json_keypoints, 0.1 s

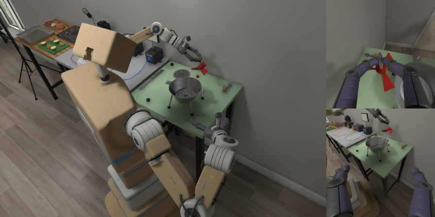R 301 -302 296, 44 80 -40, 84 -53 -12, 126, tips 0 -74 146, 0 74 147. L 620 122 250, 45 -70 -56, -85 -53 -1, 4, tips 0 10 145, 0 -11 146. Base. Camera -178 -775 1046, 35 62 -70, 81 -58 -10
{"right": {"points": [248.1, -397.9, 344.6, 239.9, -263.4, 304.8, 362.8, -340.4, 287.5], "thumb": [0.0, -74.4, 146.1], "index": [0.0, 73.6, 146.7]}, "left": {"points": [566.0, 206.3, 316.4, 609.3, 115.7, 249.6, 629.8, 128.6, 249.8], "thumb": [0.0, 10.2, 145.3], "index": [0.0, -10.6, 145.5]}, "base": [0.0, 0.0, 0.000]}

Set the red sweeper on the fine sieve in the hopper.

{"right": {"points": [247.7, -397.4, 344.8, 239.6, -263.0, 304.8, 362.5, -340.1, 287.6]}, "left": {"points": [521.8, 203.2, 317.3, 555.2, 108.8, 250.4, 573.3, 117.3, 250.4], "thumb": [0.0, -0.7, 140.5], "index": [0.0, 5.7, 137.9]}, "base": [0.0, 0.0, -0.001]}
